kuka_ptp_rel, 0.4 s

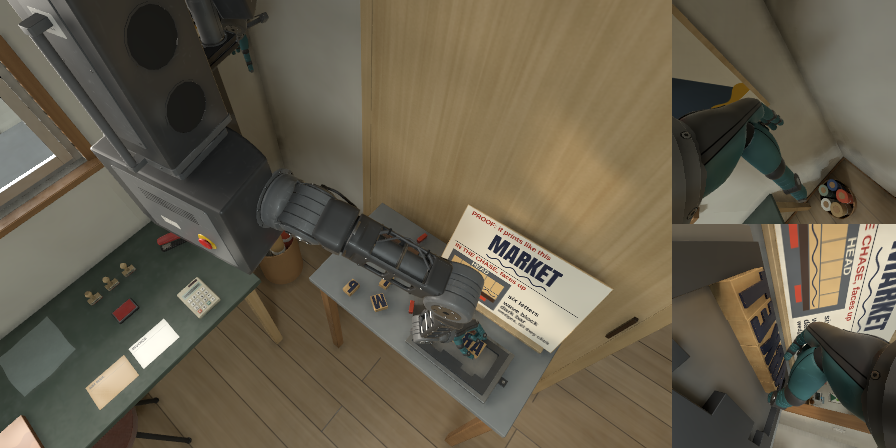R joints 19 75 -105 85 -25 -64 109, 175 -680 37, -14 -73 -67, 98 -19 0, 38, tips 15 10 124, 14 84 125, 6 44 73, -10 40 65. L joints -34 135 39 118 86 -86 119, 496 301 526, 1 -1 -100, -49 -87 0, 96, tips 15 12 123, 21 -106 124, 4 -106 125, -13 -107 122. Torso joints 744. Base. Camera -300 -553 1300, 44 32 -84, 50 -86 -6

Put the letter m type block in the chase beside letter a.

R: PTP_REL {A1 0.69, A2 3.08, A3 0.65, A4 4.19, A5 0.60, A6 -0.56, A7 -1.81}
R: GRIP(41.4)
R: SET_thumb({thumb_x 0.0, thumb_y -2.5, thumb_z 0.0})
R: SET_index({index_x 0.9, index_y 2.3, index_z 0.0})
